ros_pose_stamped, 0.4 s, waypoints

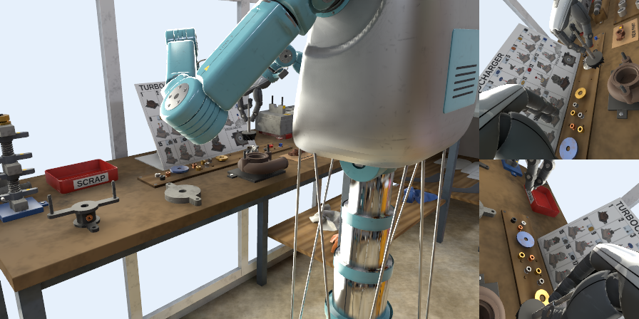R 445 -30 166, 1 0 -100, 78 63 1, 0, tips 15 36 124, 16 56 125, 6 44 65. L 411 201 201, 0 0 -100, -69 72 0, 96, tips 15 12 123, 21 -106 124, 4 -106 125. Base. Camera -413 838 406, 69 -66 -30, -69 -72 0
right_pose: {position: {x: 0.4448, y: -0.0299, z: 0.1660}, orientation: {x: 0.432, y: 0.902, z: 0.001, w: 0.004}}
right_gripper: {position: 0.0000}
right_thumb: {thumb_x: 0.0154, thumb_y: 0.0364, thumb_z: 0.1238}
right_index: {index_x: 0.0162, index_y: 0.0557, index_z: 0.1247}
right_middle: {middle_x: 0.0065, middle_y: 0.0443, middle_z: 0.0648}
left_pose: {position: {x: 0.4107, y: 0.2013, z: 0.2006}, orientation: {x: -0.374, y: 0.927, z: 0.001, w: 0.001}}
left_gripper: {position: 0.0960}
left_thumb: {thumb_x: 0.0152, thumb_y: 0.0120, thumb_z: 0.1231}
left_index: {index_x: 0.0212, index_y: -0.1057, index_z: 0.1242}
left_middle: {middle_x: 0.0041, middle_y: -0.1062, middle_z: 0.1253}
base: {forward: 0.0000, left: 0.0000, turn_left: 0.000}

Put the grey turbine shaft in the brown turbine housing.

right_pose: {position: {x: 0.3881, y: -0.0067, z: 0.1479}, orientation: {x: 0.431, y: 0.902, z: -0.001, w: 0.000}}
right_gripper: {position: 0.0008}
right_thumb: {thumb_x: 0.0161, thumb_y: 0.0484, thumb_z: 0.1198}
right_index: {index_x: 0.0179, index_y: 0.0452, index_z: 0.1206}
right_middle: {middle_x: 0.0064, middle_y: 0.0443, middle_z: 0.0634}
left_pose: {position: {x: 0.4114, y: 0.2017, z: 0.2008}, orientation: {x: -0.377, y: 0.926, z: 0.001, w: 0.003}}
base: {forward: -0.0005, left: 0.0000, turn_left: 0.000}
